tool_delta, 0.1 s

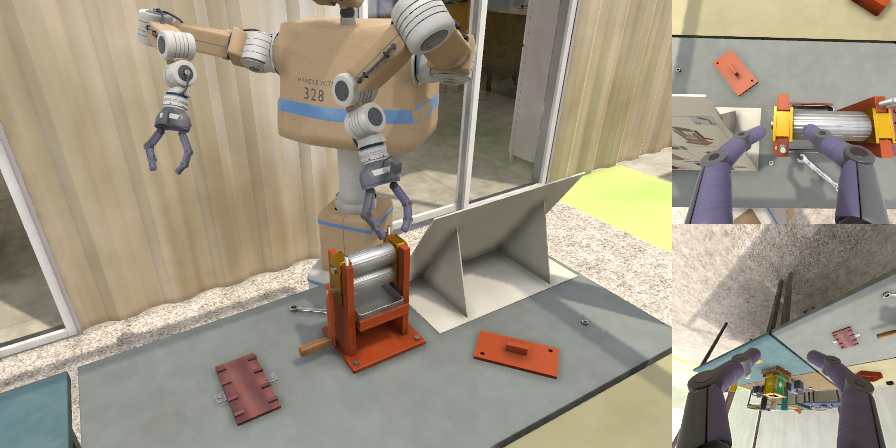R -450 452 1144, -18 84 -50, 97 7 -23, 54, tips 0 -35 146, 0 35 146. L 96 521 904, 21 88 -43, -87 -3 -50, 42, tips 0 30 146, 0 -29 147. Base. Camera 788, -2 49 87, 100 5 0

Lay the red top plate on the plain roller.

R500500500500500500501t500500500i500501500 L541505495503496480514t500506500i500492500 B500500500
